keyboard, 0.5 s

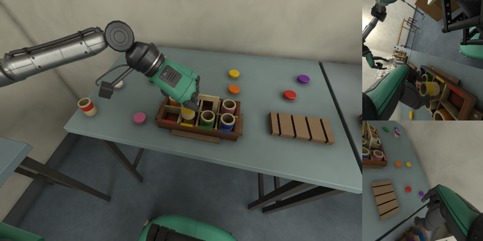R 416 240 267, 16 99 6, -36 1 93, 28, tips 15 17 124, 15 76 126, 7 44 74, -10 40 66, -21 39 60. L 2 334 293, 26 91 32, -77 0 63, 21, tips 15 -21 124, 15 -70 126, 6 -45 62, -10 -43 56, -22 -42 51. Base. Camera 429, -4 81 58, 100 5 0

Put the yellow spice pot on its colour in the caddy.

L> d1 f17 s2 x15 thumb -2 1 0
